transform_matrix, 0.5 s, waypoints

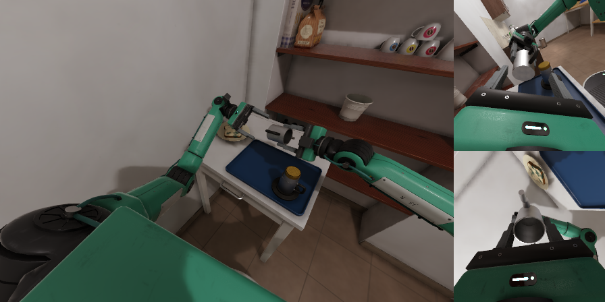R 620 37 209, 39 88 -25, -57 2 -82, 61. L 632 137 212, -30 -95 -6, -76 27 -59, 90. Base. Camera 130 36 556, 65 31 -69, 43 -90 0
right matrix: 0.723 -0.568 0.393 0.620 -0.466 0.019 0.885 0.037 -0.510 -0.823 -0.251 0.209; gripper: 0.061
left matrix: -0.580 -0.759 -0.297 0.632 0.132 0.271 -0.953 0.137 0.804 -0.592 -0.057 0.212; gripper: 0.090
base: 0.000 0.000 0.000

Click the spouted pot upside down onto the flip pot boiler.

right matrix: 0.637 -0.653 0.410 0.610 -0.289 0.290 0.912 0.016 -0.714 -0.700 -0.004 0.233; gripper: 0.051
left matrix: -0.641 -0.640 -0.424 0.643 0.303 0.296 -0.906 0.092 0.705 -0.709 0.005 0.234
